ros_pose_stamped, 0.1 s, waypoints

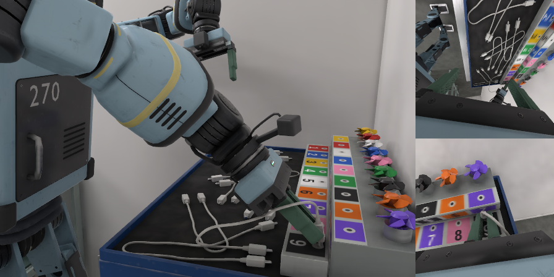R 601 -206 55, 72 -5 -70, -5 -100 1, 11. L 357 210 216, 19 -48 -86, 95 -15 29, 110. Base. Camera 575 -730 310, -22 94 -24, 97 23 0
right_pose: {position: {x: 0.6014, y: -0.2059, z: 0.0553}, orientation: {x: 0.920, y: -0.023, z: 0.390, w: 0.016}}
right_gripper: {position: 0.0110}
left_pose: {position: {x: 0.3565, y: 0.2096, z: 0.2157}, orientation: {x: 0.754, y: 0.601, z: -0.078, w: 0.254}}
left_gripper: {position: 0.1100}
base: {forward: 0.0000, left: 0.0000, turn_left: 0.000}

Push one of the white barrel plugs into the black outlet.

right_pose: {position: {x: 0.6021, y: -0.2077, z: 0.0433}, orientation: {x: 0.925, y: -0.023, z: 0.378, w: 0.015}}
right_gripper: {position: 0.0003}
left_pose: {position: {x: 0.3582, y: 0.2094, z: 0.2168}, orientation: {x: 0.754, y: 0.601, z: -0.079, w: 0.253}}
base: {forward: -0.0001, left: 0.0005, turn_left: 0.000}
